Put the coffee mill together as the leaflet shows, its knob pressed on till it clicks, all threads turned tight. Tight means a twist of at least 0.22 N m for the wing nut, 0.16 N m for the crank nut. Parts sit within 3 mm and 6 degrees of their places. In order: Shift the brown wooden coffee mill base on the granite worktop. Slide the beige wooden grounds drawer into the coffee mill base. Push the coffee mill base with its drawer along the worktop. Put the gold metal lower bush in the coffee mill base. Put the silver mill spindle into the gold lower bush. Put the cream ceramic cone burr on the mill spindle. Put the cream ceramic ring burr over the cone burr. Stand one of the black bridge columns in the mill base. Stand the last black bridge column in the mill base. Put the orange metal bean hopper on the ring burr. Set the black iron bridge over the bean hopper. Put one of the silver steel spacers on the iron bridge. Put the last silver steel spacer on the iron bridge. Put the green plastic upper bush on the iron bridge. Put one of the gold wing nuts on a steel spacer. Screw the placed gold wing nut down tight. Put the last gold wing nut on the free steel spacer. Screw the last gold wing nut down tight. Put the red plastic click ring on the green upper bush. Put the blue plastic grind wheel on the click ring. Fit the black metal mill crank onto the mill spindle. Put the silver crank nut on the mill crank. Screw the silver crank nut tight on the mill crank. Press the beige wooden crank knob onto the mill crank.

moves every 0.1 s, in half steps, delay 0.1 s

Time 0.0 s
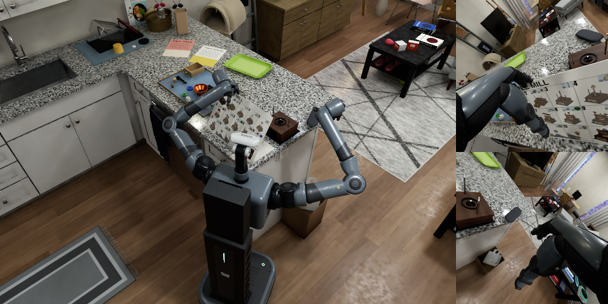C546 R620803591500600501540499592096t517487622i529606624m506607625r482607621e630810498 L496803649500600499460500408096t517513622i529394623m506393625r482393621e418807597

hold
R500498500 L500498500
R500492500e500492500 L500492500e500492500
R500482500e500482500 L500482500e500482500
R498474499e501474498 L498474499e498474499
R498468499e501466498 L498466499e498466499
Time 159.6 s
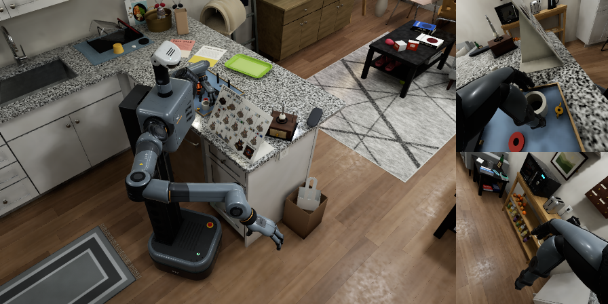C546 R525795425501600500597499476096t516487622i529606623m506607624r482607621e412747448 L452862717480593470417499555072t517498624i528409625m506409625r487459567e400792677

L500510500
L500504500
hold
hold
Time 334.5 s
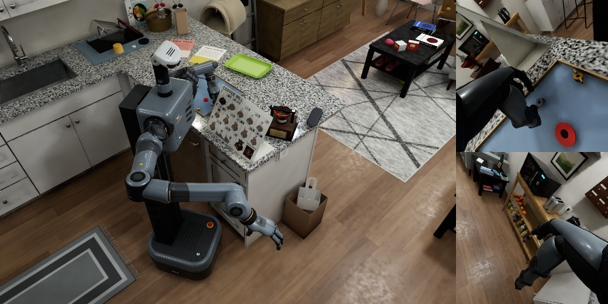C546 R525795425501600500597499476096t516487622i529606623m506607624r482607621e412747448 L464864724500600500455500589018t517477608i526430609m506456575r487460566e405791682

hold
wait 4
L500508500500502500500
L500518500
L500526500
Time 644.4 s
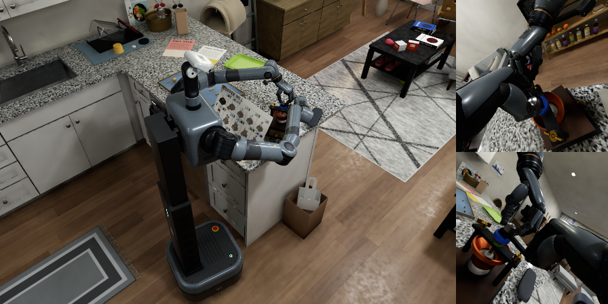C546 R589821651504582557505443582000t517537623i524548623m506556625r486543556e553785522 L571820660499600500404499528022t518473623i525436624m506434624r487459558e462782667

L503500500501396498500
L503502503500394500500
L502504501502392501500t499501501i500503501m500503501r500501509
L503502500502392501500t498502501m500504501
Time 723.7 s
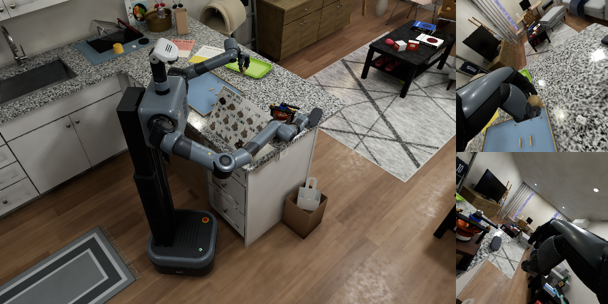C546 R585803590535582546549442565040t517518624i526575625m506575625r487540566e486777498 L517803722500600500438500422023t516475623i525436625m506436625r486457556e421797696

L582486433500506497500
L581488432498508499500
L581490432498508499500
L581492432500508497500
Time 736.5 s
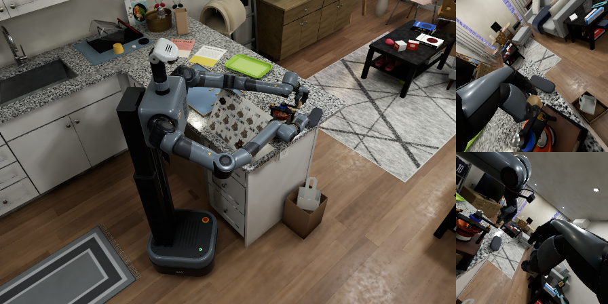C546 R585803590535582546549442565040t517518624i526575625m506575625r487540566e486777498 L593817652495600502420497440021t516474623i525437625m506436624r487458558e491786665

L500492500
L500492500
L500494500
L500494500
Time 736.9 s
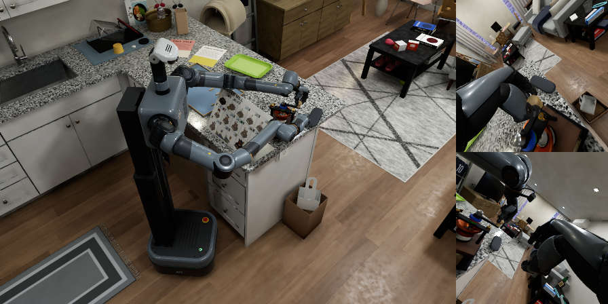C546 R585803590535582546549442565040t517518624i526575625m506575625r487540566e486777498 L593816653495600502420497440021t516474623i525437625m506436624r486458556e491785665

hold
hold
hold
L500500497
L500502497
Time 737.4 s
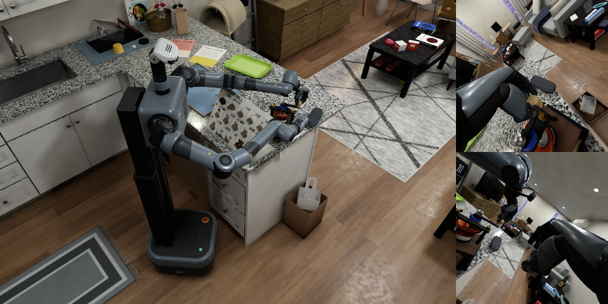C546 R585803590535582546549442565040t517518624i526575625m506575625r487540566e486777498 L593816653495600502420497440021t516474623i525437625m506436624r486458556e491785665

L500504497
L500506497t503473491i499515495m500513495
Lt501491498i500505499m500505499
Lt500501500i500499500m500499500
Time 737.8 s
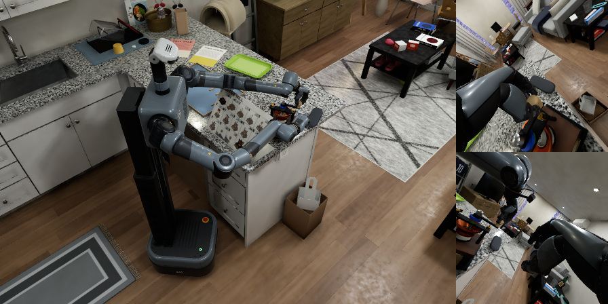C546 R585803590535582546549442565040t517518624i526575625m506575625r487540566e486777498 L593817652495600502420497440022t516475623i525437625m506436625r486458556e491786665

Lt500501500i500499500
Lt500501500i500498500m500498500
Lt500501500i500498500m500498500
Lt500504500i501493500m500495500r500501502
Lt501509500i501488500m500489500r500501505
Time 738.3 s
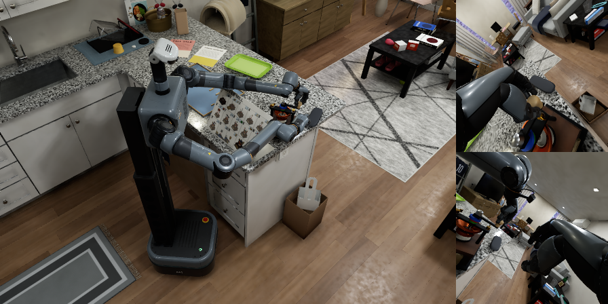C546 R585803590535582546549442565040t517518624i526575625m506575625r487540566e486777498 L593817652495600502420497440027t516477623i525434625m506433625r486458556e491786664

Lt501508500r500501505
Lt501504500r500501506
L500494500r500501505
L500480500r500501504
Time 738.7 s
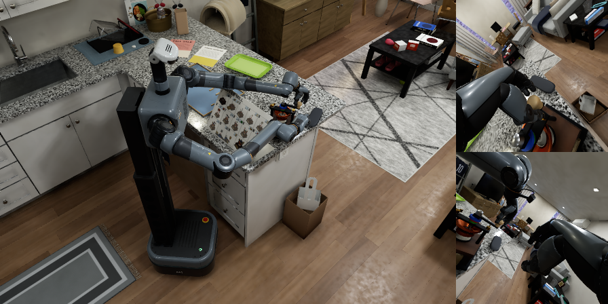C546 R585803590535582546549442565040t517518624i526575625m506575625r487540566e486777498 L593817652495600502420497440046t517485623i526423625m506423625r487459562e491786664

L499462502t500502500i500497499m500497499r500500503
L499446502t500508500i501491499m500491499
L496432499t500513500i501486500m500486500e512470504
L494418495t500514500i501486500m500486500e512464504
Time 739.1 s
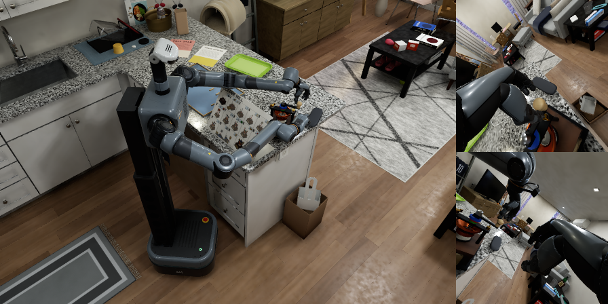C546 R585803590535582546549442565040t517518624i526575625m506575625r487540566e486777498 L593809652495600502420497440052t517487624i527419624m506419624r487460566e492783665

L489412494
L487410494m500496500
L487416494
L488428493
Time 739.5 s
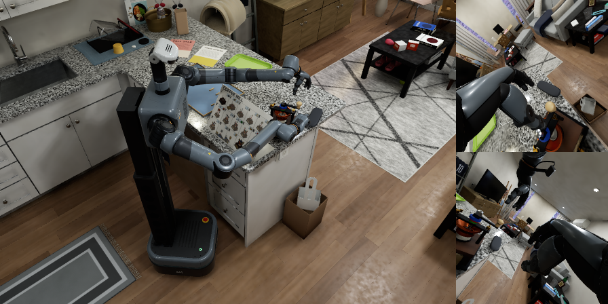C546 R585803590535582546549442565040t517518624i526575625m506575625r487540566e486777498 L591790651495600502420497440079t517501624i528405625m506405624r487460567e494776665

L489446494
L491464495
L494478498
L497490500
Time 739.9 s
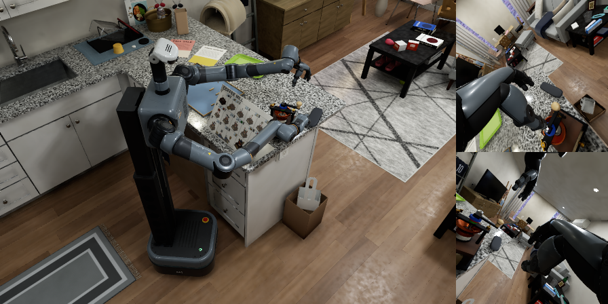C546 R585803590535582546549442565040t517518624i526575625m506575625r487540566e486777498 L589778650495600502420497440080t517502623i528405624m506405625r487460567e496771664

hold
hold
hold
hold
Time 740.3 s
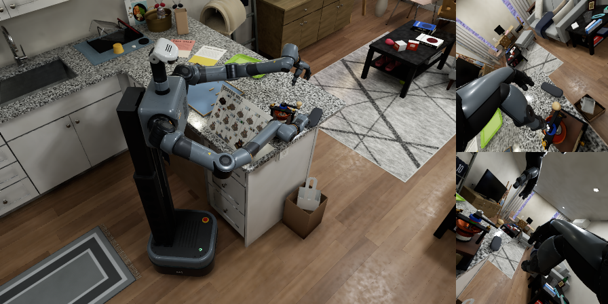C546 R585803590535582546549442565040t517518624i526575625m506575625r487540566e486777498 L588777650495600502420497440080t517502623i528405624m506405625r487460567e496770664

hold
hold
hold
hold
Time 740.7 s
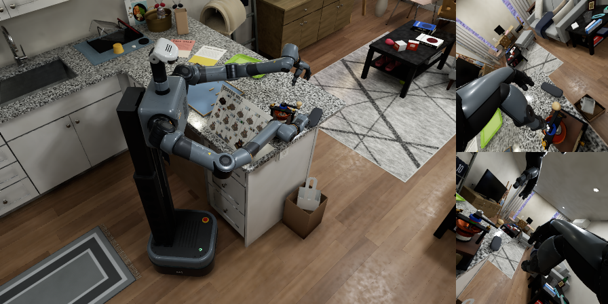C546 R585803590535582546549442565040t517518624i526575625m506575625r487540566e486777498 L588777650495600502420497440080t517502623i528405624m506405625r487460567e497770664

hold
hold
hold
hold
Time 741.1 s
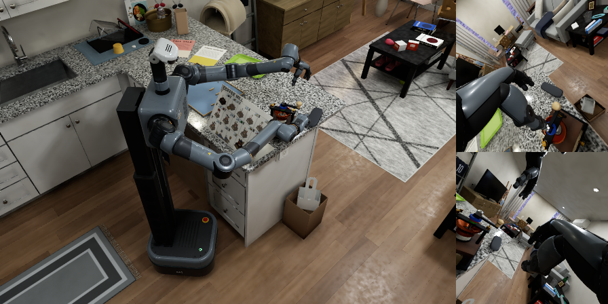C546 R585803590535582546549442565040t517518624i526575625m506575625r487540566e486777498 L588777650495600502420497440080t517502623i528405624m506405625r487460567e497770664

done
